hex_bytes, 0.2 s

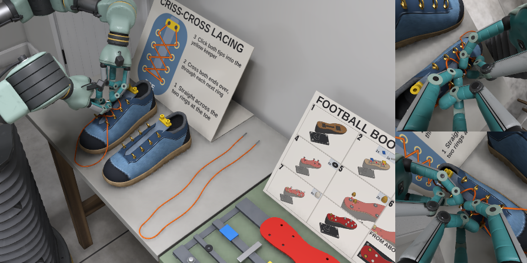R -262 894 1048, 53 69 50, -36 71 -60, 19, tips 0 24 113, 13 7 144, -13 6 144. L -250 893 1065, -17 84 -51, -69 -47 -55, 13, tips 0 -28 101, 9 0 146, 2 -6 142. Base. Camera 1000, 0 70 72, 100 0 0

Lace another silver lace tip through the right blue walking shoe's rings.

800800800800800800DDE8007FF7FB7F77FC80F8087FB816800800800800800800F578008008008008008006FF834876800800800
